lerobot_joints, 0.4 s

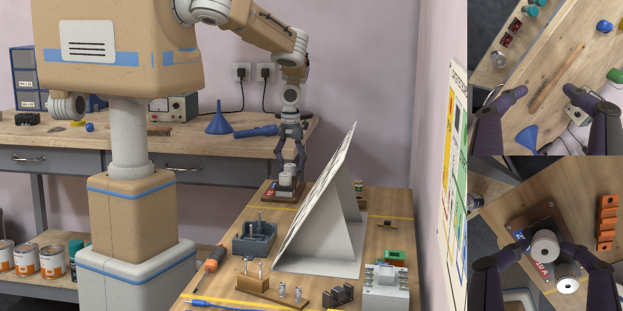R joints 65 18 -91 46 -67 -11 -142, 443 -261 74, 0 0 -100, -21 -98 0, 45, tips 0 -31 146, 0 30 146. L joints -4 -3 19 133 -67 -101 -74, 345 357 220, 47 33 -82, 34 79 51, 49, tips 0 33 146, 0 -32 147. Torso joints 673. Base. Camera -1101 -1087 578, 80 54 -26, 56 -83 -2
{"right_j1.pos": 64.5, "right_j2.pos": 17.8, "right_j3.pos": -90.9, "right_j4.pos": 46.3, "right_j5.pos": -66.8, "right_j6.pos": -11.5, "right_j7.pos": -141.6, "right_grip.pos": 36, "right_thumb_x.pos": 0.0, "right_thumb_y.pos": -31.4, "right_thumb_z.pos": 146.3, "right_index_x.pos": 0.0, "right_index_y.pos": 30.2, "right_index_z.pos": 146.1, "left_j1.pos": -3.6, "left_j2.pos": -3.0, "left_j3.pos": 19.1, "left_j4.pos": 132.9, "left_j5.pos": -67.4, "left_j6.pos": -101.3, "left_j7.pos": -73.8, "left_grip.pos": 39, "left_thumb_x.pos": 0.0, "left_thumb_y.pos": 33.4, "left_thumb_z.pos": 145.7, "left_index_x.pos": 0.0, "left_index_y.pos": -32.5, "left_index_z.pos": 146.7, "t1.pos": 673.3, "forward.pos": 0.0, "left.pos": 0.0, "turn_left.pos": 0.0}

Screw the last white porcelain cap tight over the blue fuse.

{"right_j1.pos": 64.5, "right_j2.pos": 17.7, "right_j3.pos": -90.9, "right_j4.pos": 46.1, "right_j5.pos": -66.7, "right_j6.pos": -11.4, "right_j7.pos": -141.8, "right_grip.pos": 25, "right_thumb_x.pos": 0.0, "right_thumb_y.pos": -25.4, "right_thumb_z.pos": 146.3, "right_index_x.pos": 0.0, "right_index_y.pos": 21.2, "right_index_z.pos": 147.1, "left_j1.pos": -3.6, "left_j2.pos": -3.1, "left_j3.pos": 19.2, "left_j4.pos": 132.9, "left_j5.pos": -67.3, "left_j6.pos": -101.3, "left_j7.pos": -73.8, "left_grip.pos": 39, "left_thumb_x.pos": 0.0, "left_thumb_y.pos": 33.3, "left_thumb_z.pos": 145.7, "left_index_x.pos": 0.0, "left_index_y.pos": -32.3, "left_index_z.pos": 146.7, "t1.pos": 673.3, "forward.pos": 0.0, "left.pos": 0.0, "turn_left.pos": 0.0}
